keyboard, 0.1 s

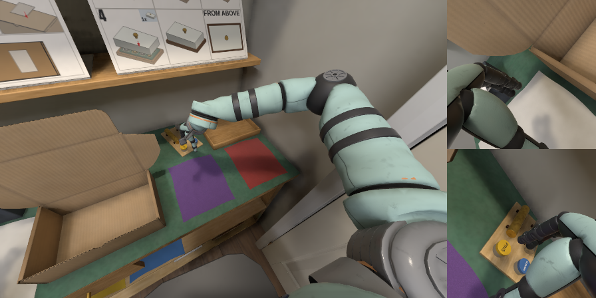R -109 415 395, 0 100 0, -65 1 76, 70, tips 13 -2 105, 18 80 107, 3 83 105. L -508 423 24, 0 100 0, 34 0 -94, 81, tips 13 10 103, 18 -89 104, 3 -89 105. Base. Head -20 40. Camera 542, 4 74 67, 100 -5 0

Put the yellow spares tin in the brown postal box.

R> a3 f9 w12 q1 x1 thumb 0 1 -1
